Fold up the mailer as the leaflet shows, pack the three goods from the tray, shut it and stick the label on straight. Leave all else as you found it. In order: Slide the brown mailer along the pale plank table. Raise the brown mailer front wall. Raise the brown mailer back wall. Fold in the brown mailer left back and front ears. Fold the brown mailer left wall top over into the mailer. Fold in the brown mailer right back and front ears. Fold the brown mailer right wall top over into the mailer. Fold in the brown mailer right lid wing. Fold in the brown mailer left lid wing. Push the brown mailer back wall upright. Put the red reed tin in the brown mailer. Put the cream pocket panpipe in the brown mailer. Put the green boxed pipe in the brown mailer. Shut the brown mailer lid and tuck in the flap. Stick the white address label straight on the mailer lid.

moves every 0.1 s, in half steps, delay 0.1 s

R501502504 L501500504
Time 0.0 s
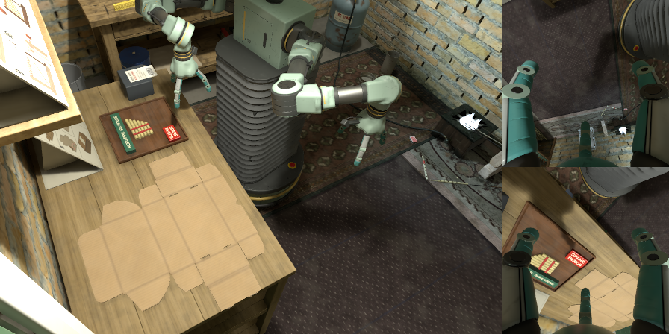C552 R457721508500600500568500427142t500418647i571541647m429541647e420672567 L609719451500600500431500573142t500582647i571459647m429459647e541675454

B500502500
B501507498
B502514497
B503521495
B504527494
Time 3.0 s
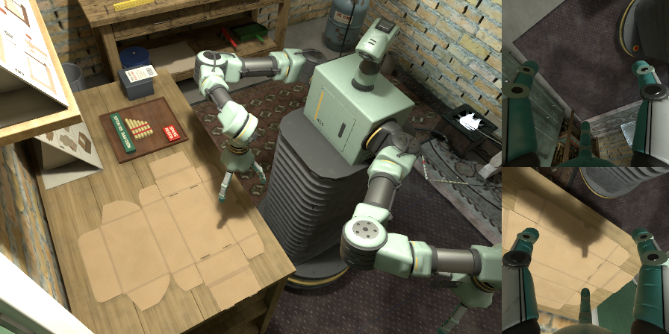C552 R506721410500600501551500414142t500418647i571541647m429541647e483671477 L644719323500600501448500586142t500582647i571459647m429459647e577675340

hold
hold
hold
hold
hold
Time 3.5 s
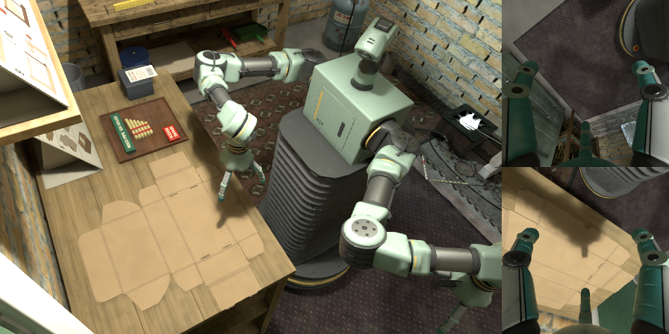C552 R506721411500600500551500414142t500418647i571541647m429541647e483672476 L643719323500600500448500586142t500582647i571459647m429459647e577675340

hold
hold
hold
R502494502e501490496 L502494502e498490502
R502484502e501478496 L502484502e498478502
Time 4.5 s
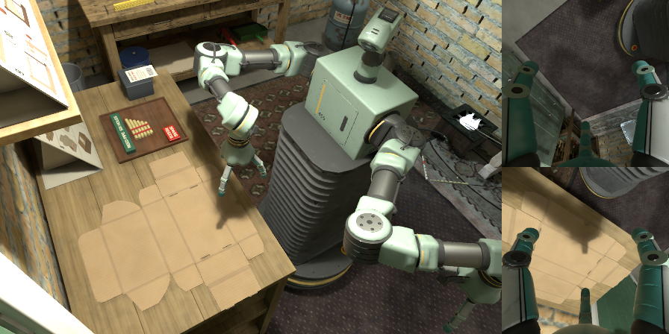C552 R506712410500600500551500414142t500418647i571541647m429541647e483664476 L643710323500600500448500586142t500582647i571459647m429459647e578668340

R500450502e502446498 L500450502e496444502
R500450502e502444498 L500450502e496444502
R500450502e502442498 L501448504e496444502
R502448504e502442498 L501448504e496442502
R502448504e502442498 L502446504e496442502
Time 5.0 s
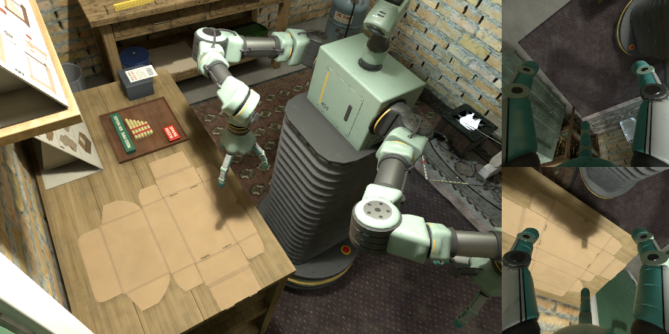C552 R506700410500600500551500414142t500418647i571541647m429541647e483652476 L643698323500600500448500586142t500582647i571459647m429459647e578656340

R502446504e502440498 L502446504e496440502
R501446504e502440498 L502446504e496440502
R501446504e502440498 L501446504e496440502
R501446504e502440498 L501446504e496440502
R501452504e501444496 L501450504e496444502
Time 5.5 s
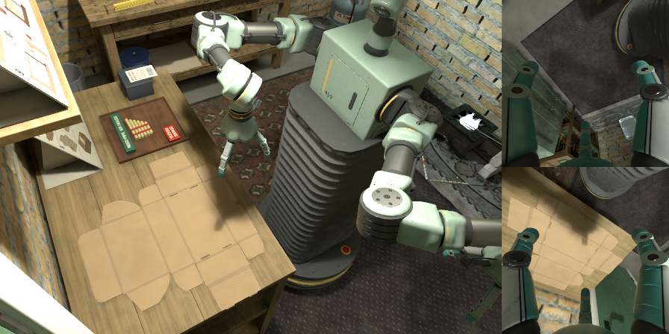C552 R506688410500600500551500414142t500418647i571541647m429541647e483640476 L643686323500600500448500586142t500582647i571459647m429459647e578644340

R501462504e499452496 L500460502e496452502
R501476504e501466496 L500476502e498466500
hold
L501498504
hold
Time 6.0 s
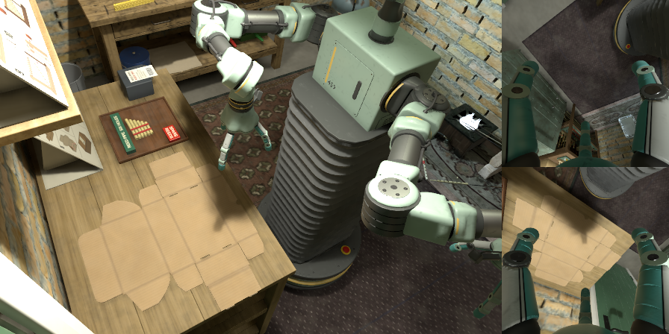C552 R506682410500600501551500414142t500418647i571541647m429541647e483632476 L643679323500600500448500586142t500582647i571459647m429459647e577636339

hold
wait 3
L500500502
L498502498
L493504495498502502500
L489506491496504502500
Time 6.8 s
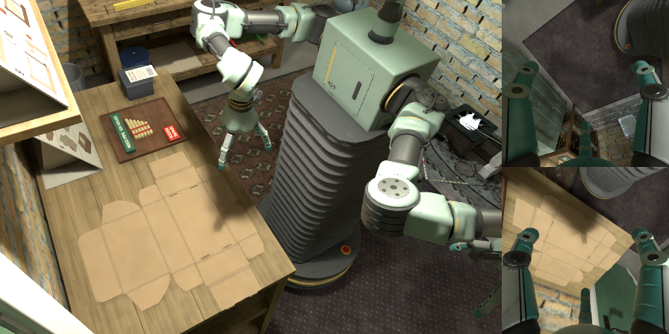C552 R506682410500600500551500414142t500418647i571541647m429541647e483632476 L643679323500600500448500586142t500582647i571459647m429459647e577636340

L484508488493506505500e487498508
L478512483493508505500e485504508
L471514480491508507500e485508508
L464516474489510507500e481508511
R502502502 L460518471487512510500e477506513
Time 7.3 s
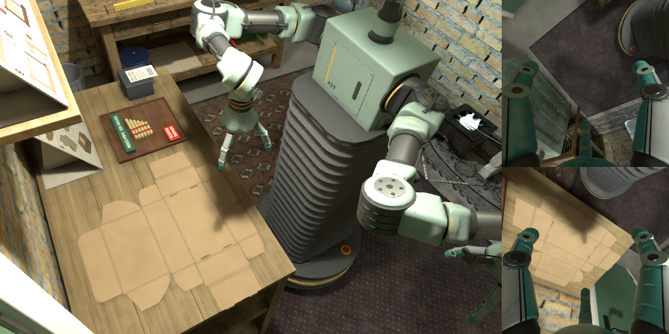C552 R506681410500600500551500414142t500418647i571541647m429541647e483632476 L639681319497600496452502588142t500582647i571459647m429459647e576636340

L453520468487514510500e474506516
L447522465485516512500e476506515
L439524464484516514500e472508518
L433526462484518516500e472510518
L424526461482518518500e468516520
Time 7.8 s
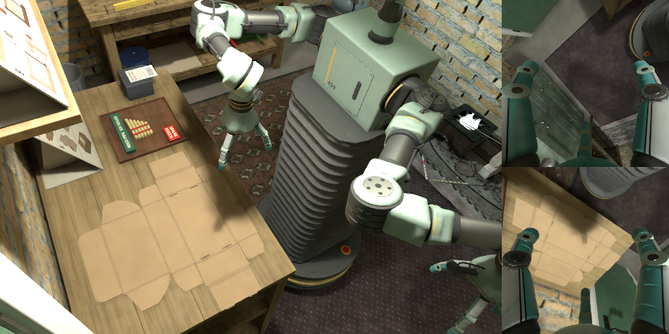C552 R506682410500600500551500414142t500418647i571541647m429541647e483632476 L628686311489599487461507592142t500582647i571459647m429459647e571639343

L416528462482520518500e469514522
L409528463481520521500e467516524
L401528467481522523500e465516527
L397528469479522525500e467518526
L392530474479522527500e465524529
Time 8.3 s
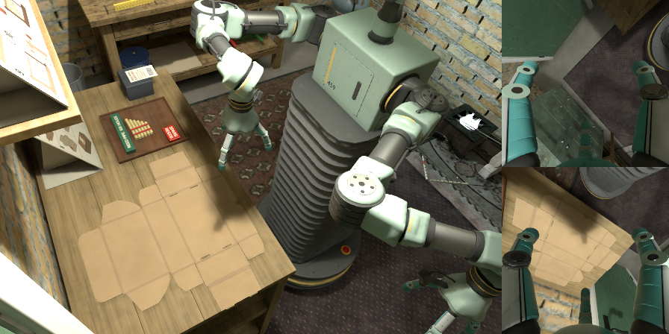C552 R506682410500600500551500414142t500418647i571541647m429541647e483632476 L609691302473593477473515595142t500582647i571459647m429459647e564643347

L384530479480524529500e462522533
L379528485480524531500e464528533
L374528492480524533500e460526537
Re502494498 L371526501480522535500e463530539
Re502496498 L370526507481522537500e463532543
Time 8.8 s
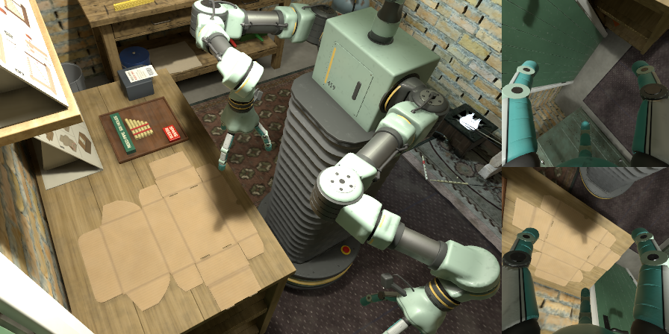C552 R506681410500600500551500414142t500418647i571541647m429541647e483632476 L584697296450581471486525596142t500582647i571459647m429459647e557649354

L371524515483522537500e465534543
L374522520483520539500e464536547
L379522528483518541500e468540547
L385520531485514540500e470544548
L395516532487512540500e474548548
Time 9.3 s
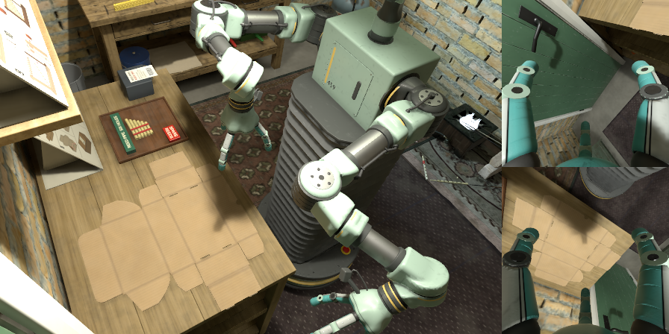C552 R506682410500600500551500414142t500418647i571541647m429541647e483632476 L555702298426560471492535593142t500582647i571459647m429459647e549657363

L407514530491508539500e478554547
L419512529493506541500e484564546
L433512527497504541500e490570544
L445508523501502540500e497576541
L458506520505502538500e507586537
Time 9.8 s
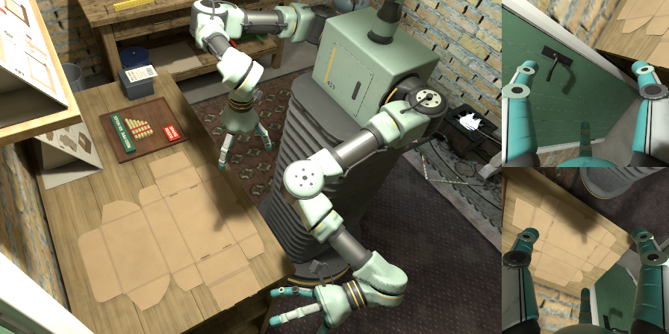C552 R506682410500600500551500414142t500418647i571541647m429541647e483632476 L534704304410534473487539591142t500582647i571459647m429459647e545669373

L468498516507504537500e515592536
L478492515507508537500e528600531
L484482514505514536500e541606523
L487468512498520529500e554604511
L487454508486522520500e560592498
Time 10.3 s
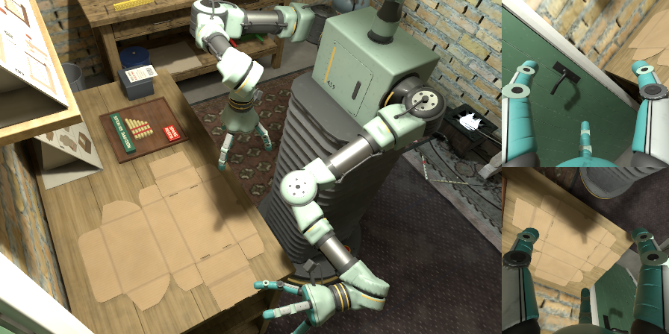C552 R506681410500600500551500414142t500418647i571541647m429541647e483632476 L526703307403510478481530594142t500582647i571459647m429459647e549689380

L485444506473524510500e561574486
L480440505462522503500e559556476
L473442508453522496500e558544468
L465450513451522492500e556536466
L459462524450524490500e556530466
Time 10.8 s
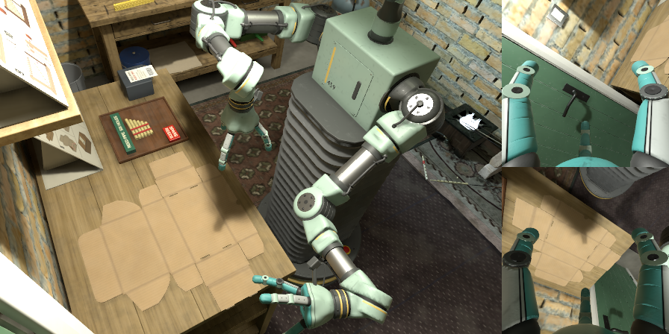C552 R506682410500600500551500414142t500418647i571541647m429541647e483632476 L522692308400501494495547588142t500582647i571459647m429459647e562706378

L454476534452524490500e556528468
L448492547456526488500e557526470
L445510556460528487500e557524472
L442522564462530487500e553520473
L443532572464532487500e549514473
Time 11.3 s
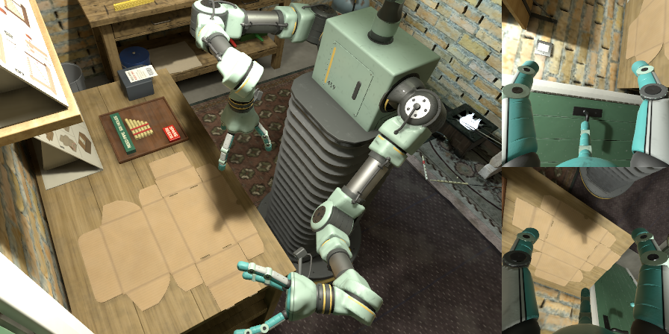C552 R506682410500600500551500414142t500418647i571541647m429541647e483632476 L512687315401511511515573566142t500582647i571459647m429459647e575713372

L441536576464532487500e541506473
L440536580464532489500e533498472
L438530581464532489500e522488469
L438524579461532491500e510478466
L439516574459532493500e499468464
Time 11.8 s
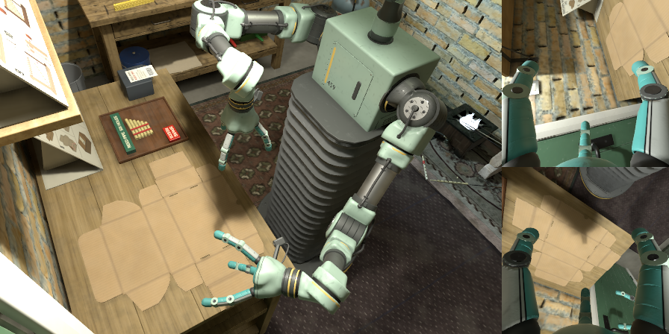C552 R506681410500600500551500414142t500418647i571541647m429541647e483632476 L498694331408526528536585539142t500582647i571459647m429459647e585715367

L443510572457534496500e491460463
L446508567455532496500e485456462
L451510561455532496500e483452462
L457512556455530496500e481452464
L464514549457528496500e481450466
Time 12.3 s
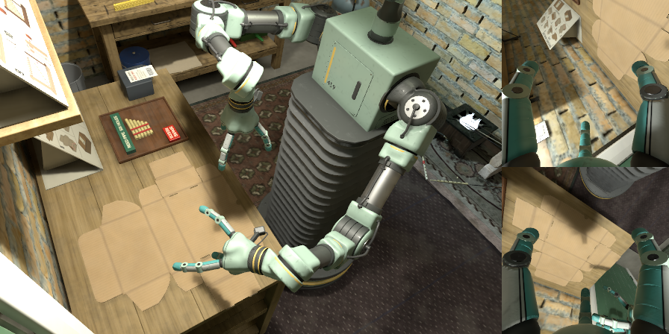C552 R506682410500600500551500414142t500418647i571541647m429541647e483632476 L486698346418542539545589500142t500582647i571459647m429459647e584709359

L471520542457526496500e482452468
L476526535459526495500e484452470
L481532527461524493500e486452472
L487532522463524493500e487454476
L492534515463522495500e489458477
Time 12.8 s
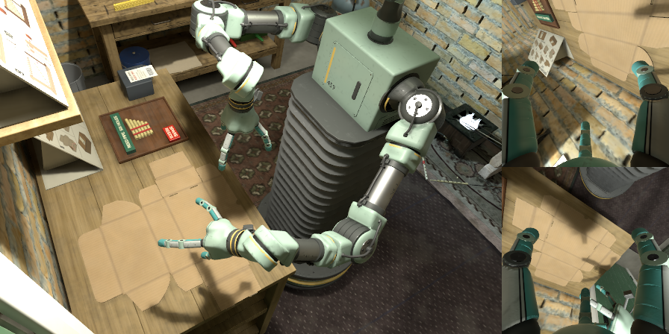C552 R506682410500600500551500414142t500418647i571541647m429541647e483632476 L479703354428557539545581464142t500582647i571459647m429459647e582700353

L495538511465520494500e489460479
L499538504469518494500e491462481
L502538500471518494500e491462481
L505538495471516492500e492464483
L507536491473516493500e492468485
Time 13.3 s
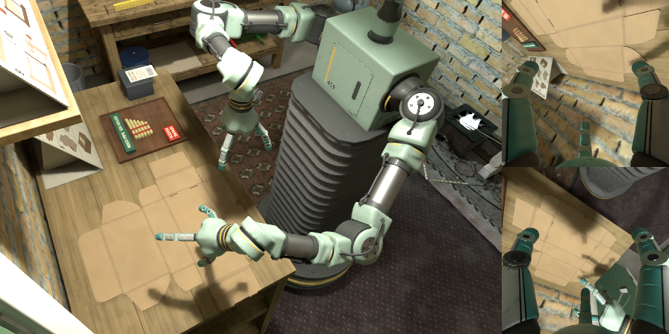C552 R506681410500600500551500414142t500418647i571541647m429541647e483632476 L478711356437570533541567438142t500582647i571459647m429459647e582692348

L509534491475514493500e492470487
L511534489477512493500e494472489
L510530487479512493500e494470489
L510528487481510494500e495476491
L510526487483510494500e495478493
